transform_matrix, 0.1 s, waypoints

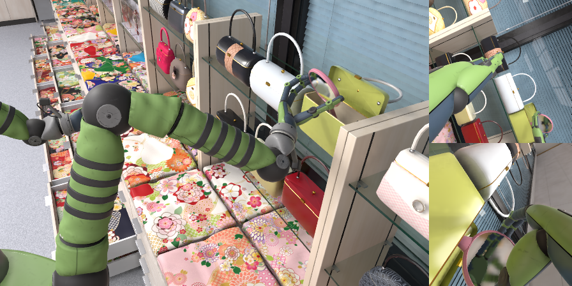R 575 -661 1520, 60 -62 50, 72 69 -1, 109, tips 14 -22 143, 24 101 144, 7 102 143. L 450 -141 1424, 5 -99 16, -100 -4 7, 31, tips 63 -122 85, 27 -162 112, 4 -174 119. Camera -285 -681 1935, 77 28 -58, 34 -94 0
right matrix: 0.343 0.721 0.602 0.575 -0.365 0.693 -0.622 -0.661 -0.865 -0.007 0.501 1.520; gripper: 0.109; thumb: 0.014 -0.022 0.143; index: 0.024 0.101 0.144; middle: 0.007 0.102 0.143
left matrix: 0.063 -0.997 0.052 0.450 0.167 -0.041 -0.985 -0.141 0.984 0.071 0.164 1.424; gripper: 0.031; thumb: 0.063 -0.122 0.085; index: 0.027 -0.162 0.112; middle: 0.004 -0.174 0.119

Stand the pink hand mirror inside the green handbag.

right matrix: 0.357 0.721 0.594 0.575 -0.383 0.693 -0.611 -0.661 -0.852 -0.010 0.523 1.500; gripper: 0.093; thumb: 0.016 -0.003 0.148; index: 0.022 0.088 0.145; middle: 0.007 0.095 0.143
left matrix: 0.064 -0.997 0.047 0.451 0.167 -0.035 -0.985 -0.141 0.984 0.071 0.165 1.424; gripper: 0.032; middle: 0.003 -0.175 0.117
